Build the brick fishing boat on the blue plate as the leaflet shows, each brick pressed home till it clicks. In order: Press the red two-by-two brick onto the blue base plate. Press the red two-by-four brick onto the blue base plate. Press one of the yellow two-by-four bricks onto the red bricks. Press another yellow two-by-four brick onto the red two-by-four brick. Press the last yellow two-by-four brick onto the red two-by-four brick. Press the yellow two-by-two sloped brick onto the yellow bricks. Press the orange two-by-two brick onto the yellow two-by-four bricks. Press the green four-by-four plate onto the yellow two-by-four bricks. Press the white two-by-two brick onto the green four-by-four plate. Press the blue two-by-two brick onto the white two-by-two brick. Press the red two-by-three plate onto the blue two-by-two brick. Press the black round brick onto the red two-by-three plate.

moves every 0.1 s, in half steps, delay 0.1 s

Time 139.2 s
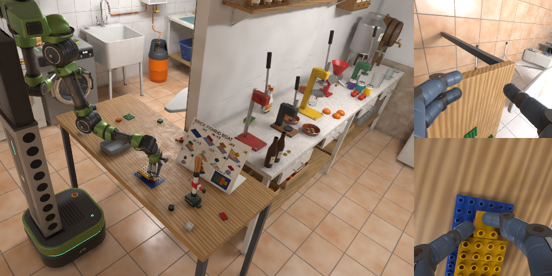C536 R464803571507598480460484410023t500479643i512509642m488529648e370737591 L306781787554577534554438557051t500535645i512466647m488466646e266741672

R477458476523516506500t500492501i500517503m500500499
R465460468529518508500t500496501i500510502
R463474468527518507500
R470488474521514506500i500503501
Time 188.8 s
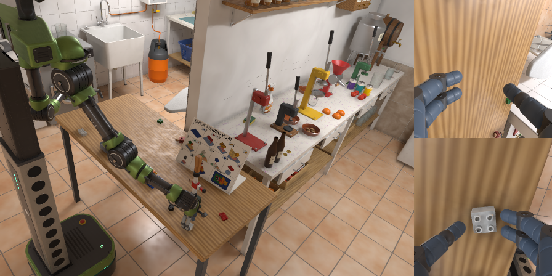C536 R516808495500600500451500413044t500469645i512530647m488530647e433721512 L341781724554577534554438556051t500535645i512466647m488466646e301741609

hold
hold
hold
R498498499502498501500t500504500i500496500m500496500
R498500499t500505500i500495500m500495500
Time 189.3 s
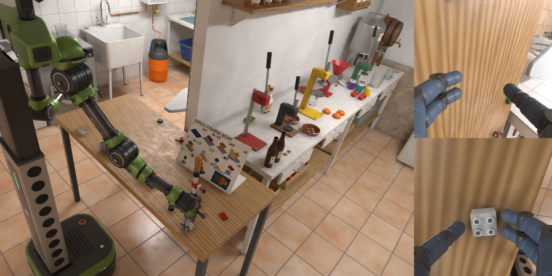C536 R516810495500600499451500413044t500469645i512530647m488530647e434720511 L341781724554577534554438556051t500535645i512466647m488466646e301741609

Ri500495500m500495500
Rt500505500i500495500m500495500
R496498501t500505500i500495500m500495500
R496494501i500495500m500495500
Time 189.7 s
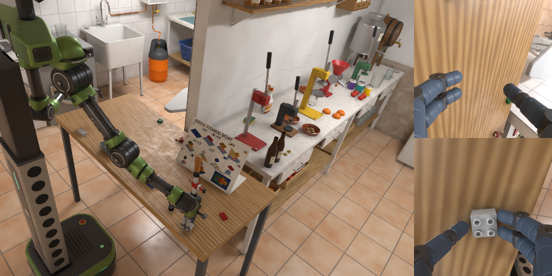C536 R516810495500600500452500412034t500474645i512525647m488525647e435719511 L341781724554577534554438556051t500535645i512466647m488466646e301741609

R496476499499500498500t500502500i500495500m500495500
R494456498493498496500t500506498i500496499m500495499
R483448504482494489500t500520492i500486495m500486495
R467452516470490482500t500531484i500477490m500477490
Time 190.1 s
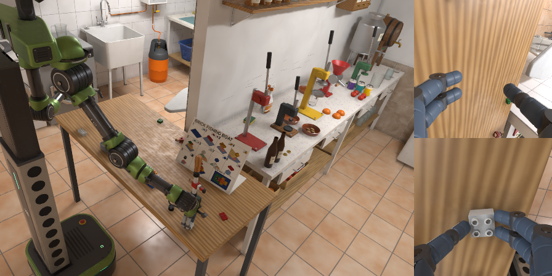C536 R516807494501600499452500412028t500476646i512522647m488521647e433722512 L341781724554577534554438556051t500535645i512466647m488466646e301741609

R447458538460490473500t500533483i500475489m500475489
R431458560455492466500i500474489m500474489
R414458585458496462500
R405456603464498462500
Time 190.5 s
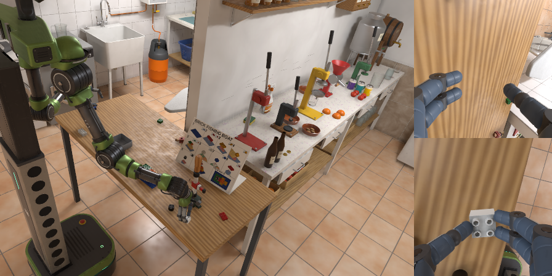C536 R510800499515597479456488411025t500479644i512521646m488521646e413734524 L341781724554577534554438556051t500535645i512466647m488466646e301741609

R404460615476500465500t500531485
R406464622486502467500
R410468625495502472500
R411472626504502476500
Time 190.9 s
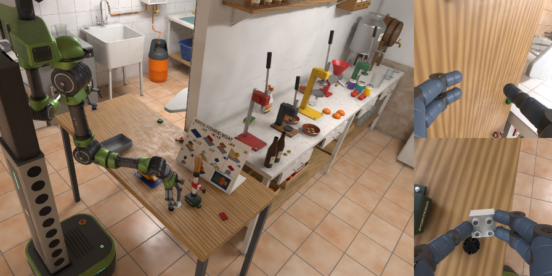C536 R495793517534587464453482414025t500479644i512521646m488521646e383741535 L341781724554577534554438556051t500535645i512466647m488466646e301741609

R411472626511502480500
R412472624517502484500
R412470624521500489500
R412472622528500497500
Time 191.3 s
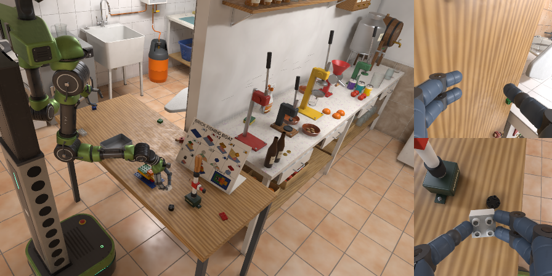C536 R480788539544583466450492414025t500479644i512521646m488521646e361739533 L341781724554577534554438556051t500535645i512466647m488466646e301741609

R414474622531500508500
R415478620534504521500
R415484620536508536500
R414492616534512550500
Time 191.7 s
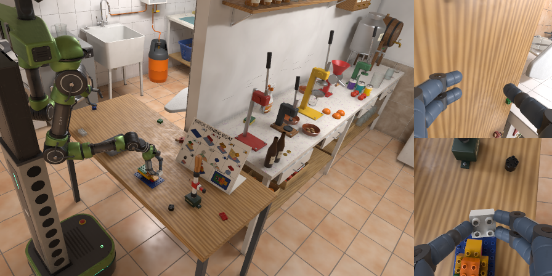C536 R466783560542589480449505414025t500479644i512521646m488521646e353737525 L341781724554577534554438556051t500535645i512466647m488466646e301741609

R420508601530516558500
R427522582527518557500t500530485i500473488m500473488
R445536554519516544500
R465538530513510528500
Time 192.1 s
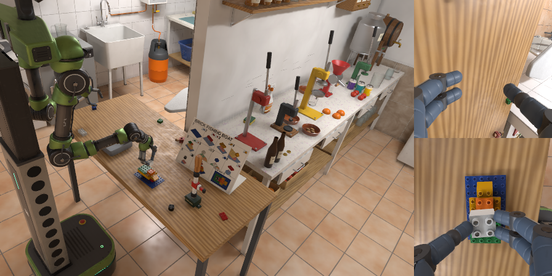C536 R452784579513599495441504420025t500479644i512521646m488521646e360738523 L341781724554577534554438556051t500535645i512466647m488466646e301741609

R482530512507506514500
R493518504
R498508499
hold
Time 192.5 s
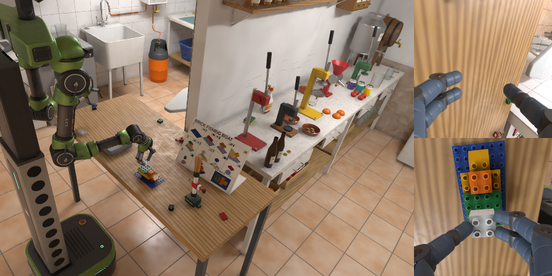C536 R447790583501600500436501423025t500479644i512521646m488521646e362739524 L341781724554577534554438556051t500535645i512466647m488466646e301741609

R499502498
hold
hold
hold
hold
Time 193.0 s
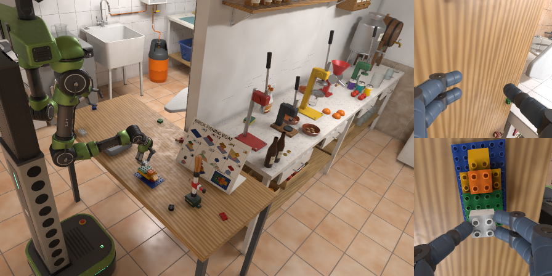C536 R447790583501600500436501423025t500479644i512521646m488521646e362739524 L341781724554577534554438556051t500535645i512466647m488466646e301741609

hold
R501500496
hold
hold
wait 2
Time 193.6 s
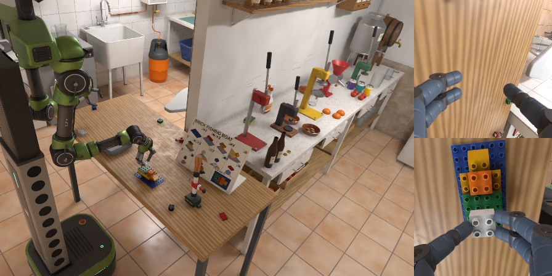C536 R447790583501600500436501423025t500479644i512521646m488521646e362739524 L341781724554577534554438556051t500535645i512466647m488466646e301741609

R499506496499498502500
R499512496
R499520496
R499524496500498500500
R499522498
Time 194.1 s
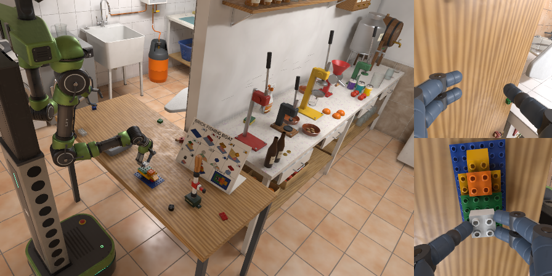C536 R447792582500600500437500422025t500479644i512521646m488521646e362739525 L341781724554577534554438556051t500535645i512466647m488466646e301741609

R499518498
R501512498
R499512498
R499516498t500530486m500473487
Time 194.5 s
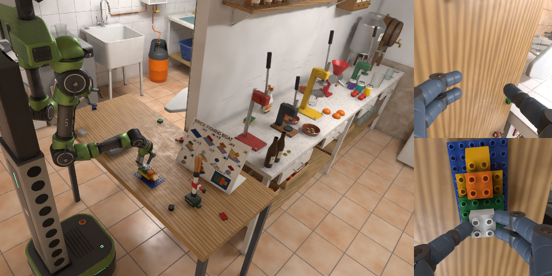C536 R447796582500600500437500422025t500479644i512521646m488521646e362739525 L341781724554577534554438556051t500535645i512466647m488466646e301741609

R499522498
R499526498
R499530498
R499526498t500531484i500474490m500474490
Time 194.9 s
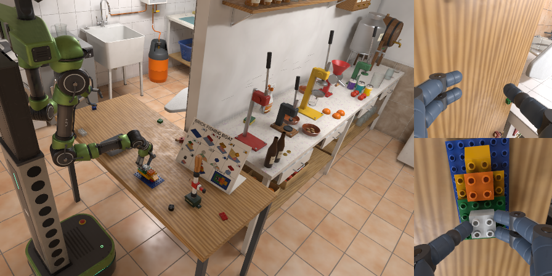C536 R447797582500600500437500422025t500479644i512521646m488521646e362739525 L341781724554577534554438556051t500535645i512466647m488466646e301741609

hold
R499518498
R499510498
R499504498
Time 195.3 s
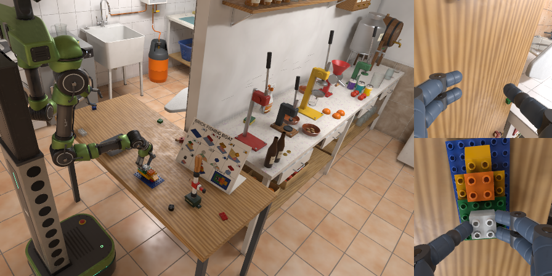C536 R447798582501600500437500422025t500479643i512521646m488521645e362739525 L340781724554577534554437556051t500535645i512466647m488466646e301741609

R499500498
hold
hold
hold
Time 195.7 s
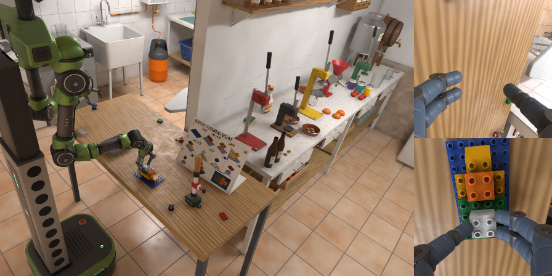C536 R447797582500600500437500422025t500480643i512521646m488521646e362739525 L341781724554577534554438556051t500535645i512466647m488466646e301741609

R499500498t500524490i500480493m500480493 L486510523506504516500
Rt500508497i500493498m500493498 L468524550511510536500
R498498499t500499500i500501500m500501500 L448540581518516558500
R500494500t500498500i500502500m500502500 L434548596519522571500
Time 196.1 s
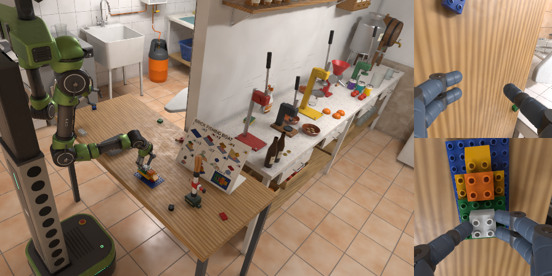C536 R447797582500600500437500422027t500478644i512522646m488522646e362739525 L338784729545582535563442552051t500535645i512466647m488466646e301741613

R504470499499498496500t500498500i500503500m500503500 L428542595518526575500
R513440499499494489500t500497500i500504500m500504500 L433530582512526571500
R525410507494486467500t500495501i500506500m500506500 L448530557509520554500
R539392516489476446500t500495501 L467534533505514534500
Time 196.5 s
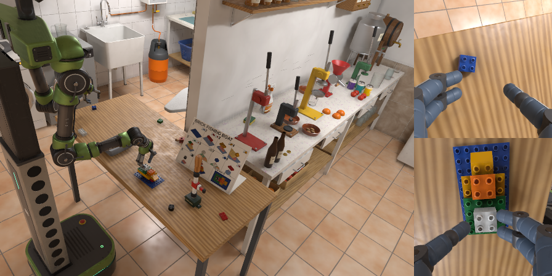C536 R449791583504600499439502421034t500475644i512526646m488526646e362739525 L326792745515591540588470537051t500535645i512466647m488466646e302740628

R550380530487468432500t500495501i500503500 L484530512502508517500
R558372540485466430500
R562368547483470440500 L498504499
R565366552480474449500
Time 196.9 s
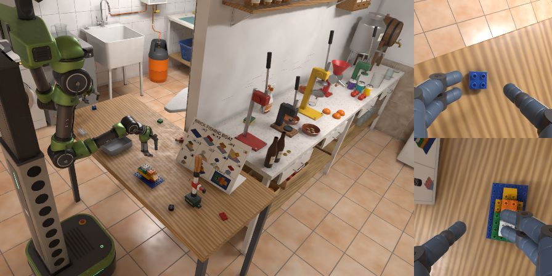C536 R458771588540591495457514411043t500470645i512530646m488530646e362738521 L323796748507591540593479532051t500535645i512466647m488466646e302739634

R566364554477478461500
R564362556478482467500
R560362557478484474500
R556362554481488478500
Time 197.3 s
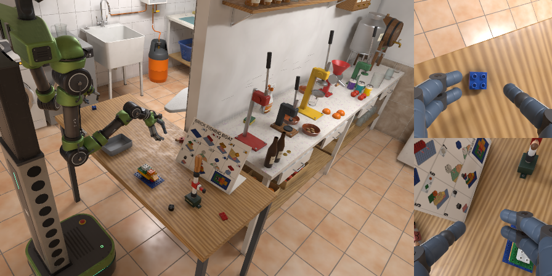C536 R470748597561579491472510405043t500470645i512530646m488530646e373741528 L323796748506591540593480532051t500535645i512466647m488466646e302739634

R551372550483490485500
R547384543488492489500
R538406535491494494500
R531426525495496495500 L501498498
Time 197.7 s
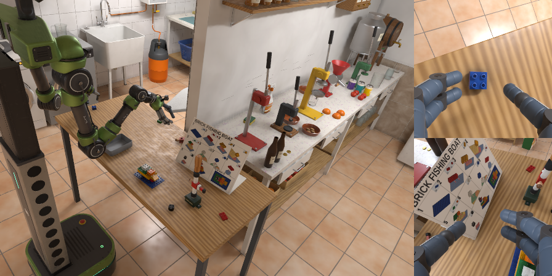C536 R479727606569572487478503402043t500470645i512530646m488530646e388740544 L323796748506591540593479532051t500535645i512466647m488466646e302739634

R519454513
hold
hold
R499498498
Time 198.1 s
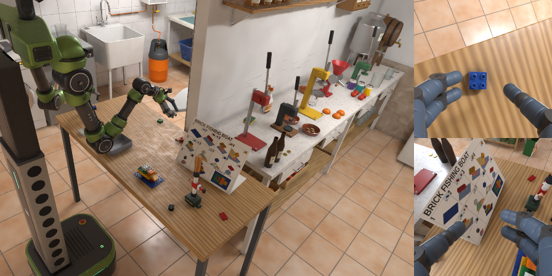C536 R482719609570570487480502402043t500470645i512530646m488530646e396738552 L323796748507591540593479532051t500535645i512466647m488466646e302739634

hold
hold
hold
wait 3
L502502501487498503500t500497500i500503500m500502500
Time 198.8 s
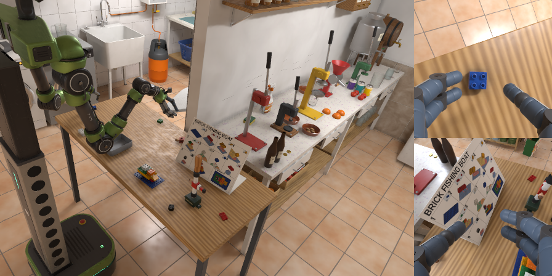C536 R482719609570570487480502402043t500470645i512530646m488530646e396738552 L323796748507591540593479532051t500535645i512466647m488466646e302739634

L503508505472498505500t500486497i500512498m500511499
L504516509455498507500t500496499i500504499m500503500
L505526514446498509500t500485496i500513497m500513498
L503538511449498507500t500505502i500497501m500498501
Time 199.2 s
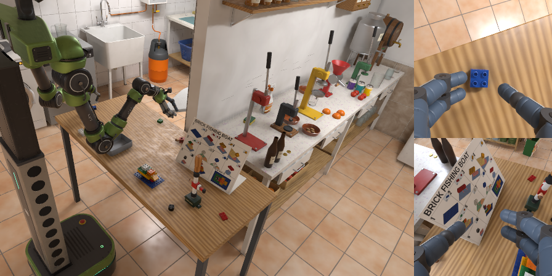C536 R482719609570570487480502402043t500470645i512530646m488530646e396738552 L323797748505595531593484534039t500527644i512472646m488471646e302737641

L502548509457498507500t500506502i500496501
L499550502472500503500m500494501
L501546498
L499530496
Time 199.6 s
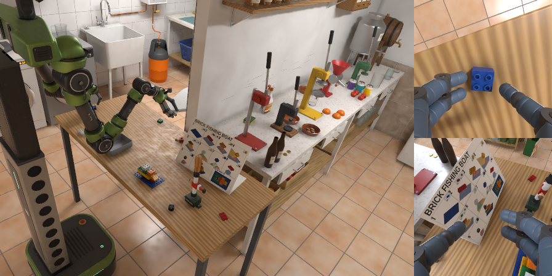C536 R482719609570570487480502402043t500470645i512530646m488530646e396738552 L324806750500600502593499538042t500530646i512471647m488471647e303729658

hold
hold
hold
hold
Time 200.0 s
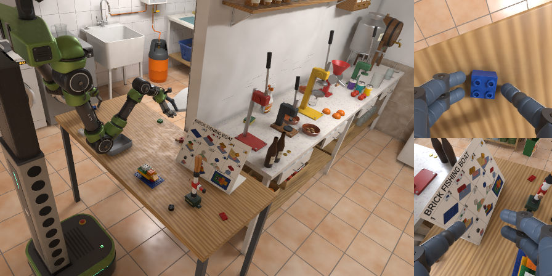C536 R482719609570570487480502402043t500470645i512530646m488530646e396738552 L324810750500600500593500537044t500531646i512470647m488470647e303728661

L503500497501500502500t500495500i500505500m500505500
L503502497
Lt500495500i500505500m500505500
Lt500495500i500505500m500505500
Lt500495500i500505500m500505500
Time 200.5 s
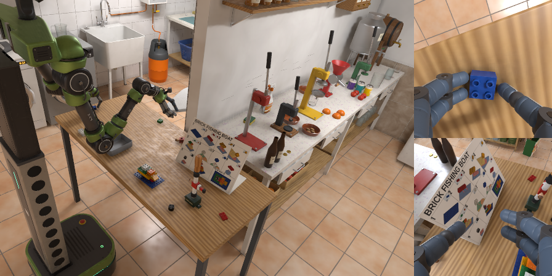C536 R482719609570570487480502402043t500470645i512530646m488530646e396738552 L324811750499600500593501537035t500527646i512475647m488474647e304728660

L499492498t500495500i500505500m500505500
L500470494503500497500t500499500i500502500m500502500
L501446488507498489500t500487495i500509497m500510497
L505436466523496469500t500475489i500519493m500519493
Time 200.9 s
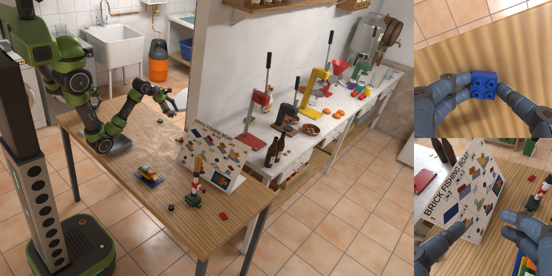C536 R482719609570570487480502402043t500470645i512530646m488530646e396738552 L324810750499600500593501537029t500524646i512478647m488478647e304729660

L505436439540494450500t500466481i500526488m500527488
L508424407547494438500t500468483
L512406390547494438500t500469484i500527488m500528488
L513400386539494444500t500470485i500528488
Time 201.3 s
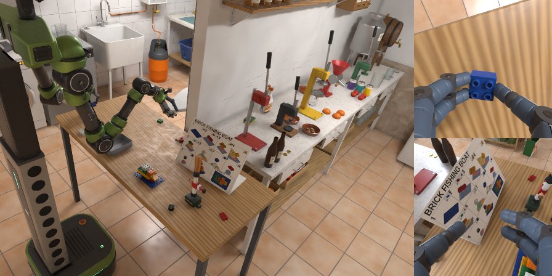C536 R482719609570570487480502402043t500470645i512530646m488530646e396738552 L325800744518597515590478538025t500520644i512478646m488478647e300737640

L511408393531494452500
L508424413522496462500
L507444434515496473500
L504466460508498484500
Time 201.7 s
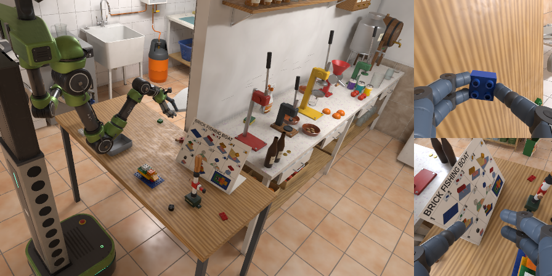C536 R482719608570570487479502402043t500470645i512530646m488530646e396738552 L328783725547580537575442532025t500520644i512478646m488478647e301741614

L501484480
hold
hold
L499498498
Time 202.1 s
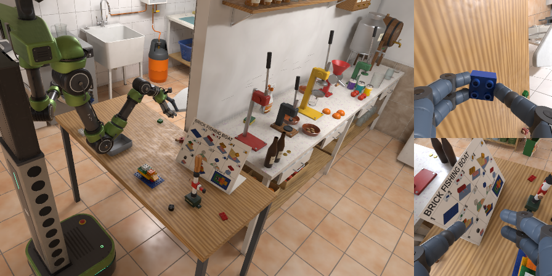C536 R482719609570570487480502402043t500470645i512530646m488530646e396738552 L329778720552575540570436530025t500520644i512478646m488478647e302741608

hold
B500499500
B500496500
B499491500
B498486500
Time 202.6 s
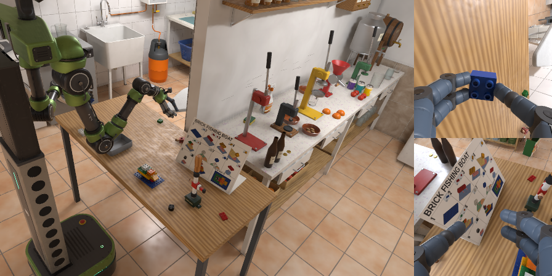C536 R482719609570570487480502402043t500470645i512530646m488530646e396738551 L329779720552575540570435530025t500520644i512478646m488478647e303741607

B498482500
B498478500
B498473500
B498469500
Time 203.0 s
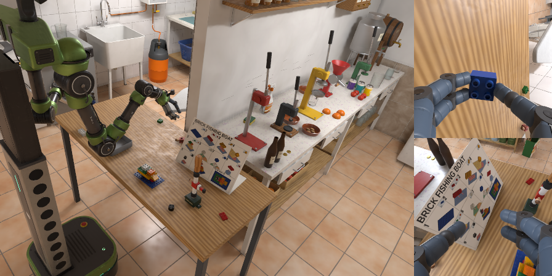C536 R487719603570570487480502402043t500470645i512530646m488530646e401738546 L334778714552575540570435530025t500520644i512478646m488478647e308741601

B497465500
B497461500
B496457500
Lt500471486m500529487 B496454500
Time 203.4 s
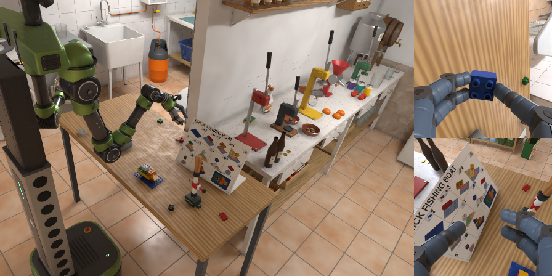C536 R497719591570570487480502402043t500470645i512530646m488530646e411738534 L344779703552575540570435530025t500520644i512478646m488478647e318741590

B496450500
B496447500
B495444500
B495442500
